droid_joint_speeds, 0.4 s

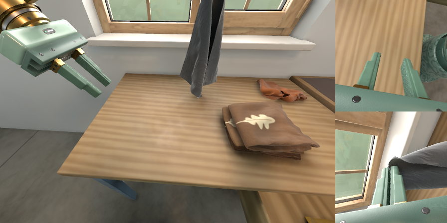R joints 141 20 -74 85 96 -108 -25, 688 -72 1161, 86 6 -50, -42 -49 -77, 2. L joints 126 63 -70 115 -83 103 -61, 471 183 989, -1 -57 -82, -100 2 0, 34. Torso joints 103. Base. Head 6 46. Camera 268 8 1130, 69 7 -72, 10 -100 0

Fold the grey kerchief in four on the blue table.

[0.30, -0.15, 0.00, -0.08, 0.17, -0.18, 0.64, 1.00, 0.00, 0.00, 0.00, 0.00, 0.00, 0.00, 0.00, 0.69, 0.000, 0.000, 0.000, 0.000, 0.00, 0.00]
